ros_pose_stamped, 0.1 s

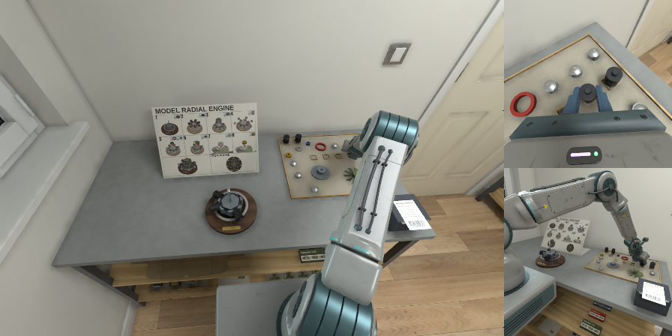R 723 -394 42, 61 -36 -71, -51 -86 -1, 28. Base. Head -5 48. Camera 2 143 767, 67 -6 -74, -9 -100 0
pose: {position: {x: 0.7227, y: -0.3936, z: 0.0420}, orientation: {x: 0.891, y: -0.246, z: 0.369, w: 0.098}}
gripper: {position: 0.0284}
base: {forward: 0.0000, left: 0.0000, turn_left: 0.000}
head: {pan: -0.086, tilt: 0.837}

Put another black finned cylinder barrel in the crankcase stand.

pose: {position: {x: 0.7209, y: -0.3915, z: 0.0623}, orientation: {x: 0.891, y: -0.248, z: 0.366, w: 0.099}}
gripper: {position: 0.0002}
